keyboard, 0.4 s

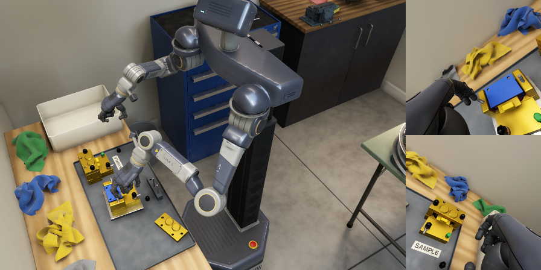R -376 1065 1152, -1 100 -1, -94 -1 -33, 25, tips 16 19 107, 16 75 108, 6 43 74, -10 40 66, -21 39 60. L -284 1133 845, 2 100 -5, 85 1 53, 64, tips 15 -7 125, 24 -86 126, 6 -86 126, -10 -40 66, -21 -39 60. Base. Camera 1272, 0 71 71, 100 0 0

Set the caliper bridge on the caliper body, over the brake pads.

L> d91 f26 s50 i2 q9 j1
